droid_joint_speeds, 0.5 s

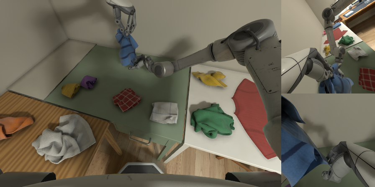R joints 85 35 -119 79 -51 -27 -128, 721 60 894, 11 88 -47, 99 -12 1, 32, tips 14 26 134, 25 73 136, 6 73 136, -11 76 131. L joints 112 47 -120 70 -12 59 100, 679 65 1118, -1 0 -100, 4 100 0, 0, tips 17 -44 135, 25 -53 135, 10 -58 136, -11 -52 131. Torso joints 705. Base. Head 0 53. Camera 131 0 1394, 59 0 -81, 0 -100 0

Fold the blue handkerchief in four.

[0.02, 0.00, -0.01, 0.01, 0.00, 0.00, 0.01, 0.90, 0.003, 0.016, -0.001, 0.000, -0.019, 0.000, 0.000, -0.019, 0.000, 0.000, -0.012, 0.000, 0.00, 0.00, 0.00, 0.00, 0.00, 0.00, 0.00, 1.00, 0.000, 0.000, 0.000, 0.000, 0.000, 0.000, 0.000, 0.000, 0.000, 0.000, 0.000, 0.000, -0.001, 0.000, 0.000, 0.000, 0.00, 0.00]
